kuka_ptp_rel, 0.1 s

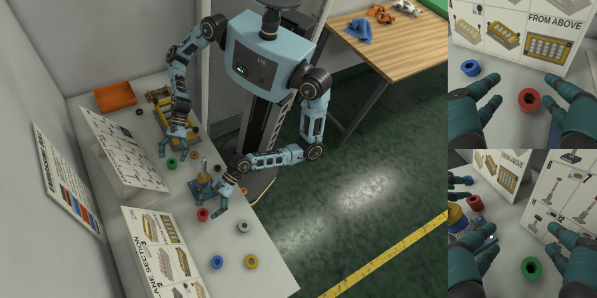R joints 12 42 -44 119 12 -43 122, 497 -85 887, 72 42 -56, 50 -86 0, 70, tips 19 -43 131, 19 43 131, -19 43 131, -19 -43 131. L joints 5 24 -30 106 -13 -51 135, 564 173 860, 84 -1 -54, 0 -100 1, 60, tips 19 38 131, 19 -38 131, -19 -38 131, -19 38 131. Torso joints 731. Base. Camera 872 421 1893, -46 -31 -83, -64 76 7

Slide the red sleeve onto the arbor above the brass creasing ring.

R: PTP_REL {A1 0.00, A2 1.85, A3 0.78, A4 -0.52, A5 1.99, A6 1.56, A7 -0.45}
R: GRIP(70.2)
L: PTP_REL {A1 0.01, A2 -0.08, A3 -0.01, A4 0.07, A5 -0.03, A6 -0.11, A7 -0.04}
L: GRIP(60.6)
